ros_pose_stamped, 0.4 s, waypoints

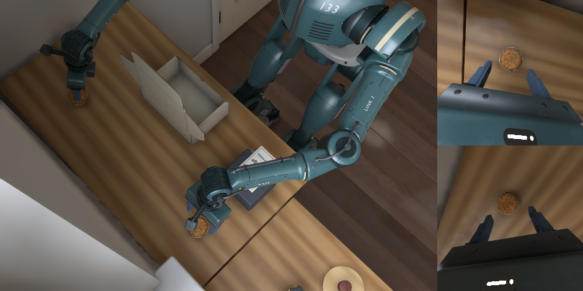R 653 -360 74, 18 -17 -97, -70 -71 -1, 75. L 667 174 66, 25 0 -97, 0 -100 0, 75. Base. Camera 808 377 1239, -25 -25 -93, -72 70 0
right_pose: {position: {x: 0.6531, y: -0.3605, z: 0.0743}, orientation: {x: 0.918, y: -0.376, z: 0.119, w: 0.046}}
right_gripper: {position: 0.0750}
left_pose: {position: {x: 0.6666, y: 0.1743, z: 0.0663}, orientation: {x: -0.992, y: 0.000, z: -0.125, w: 0.001}}
left_gripper: {position: 0.0750}
base: {forward: 0.0000, left: 0.0000, turn_left: 0.000}

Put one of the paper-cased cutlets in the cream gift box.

right_pose: {position: {x: 0.6707, y: -0.3696, z: 0.0194}, orientation: {x: 0.917, y: -0.377, z: 0.125, w: 0.045}}
left_pose: {position: {x: 0.6843, y: 0.1734, z: 0.0140}, orientation: {x: -0.992, y: 0.000, z: -0.126, w: 0.005}}
base: {forward: -0.0001, left: -0.0001, turn_left: 0.000}
